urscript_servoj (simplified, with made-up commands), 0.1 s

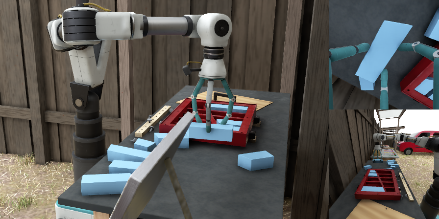R joints 111 52 -103 99 97 -90 -51, 623 -320 124, 0 -5 -100, -11 99 -5, 62, tips 0 -38 199, 32 19 199, -32 19 199. Torso joints 292. Base. Camera 883 -1421 521, -33 90 -30, 94 35 0
servoj([1.9290, 0.9060, -1.8040, 1.7255, 1.6934, -1.5636, -0.8877])
rq_move(165)
set_thumb([0.000, -0.038, 0.199])
set_index([0.032, 0.019, 0.199])
set_middle([-0.032, 0.019, 0.199])
set_torso([0.292])
set_base([0.000, 0.000, 0.0000])

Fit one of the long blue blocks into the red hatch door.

servoj([1.9077, 0.7791, -1.7661, 1.7765, 1.7106, -1.5597, -0.6913])
rq_move(168)
set_thumb([0.000, -0.036, 0.199])
set_index([0.032, 0.018, 0.199])
set_middle([-0.032, 0.017, 0.199])
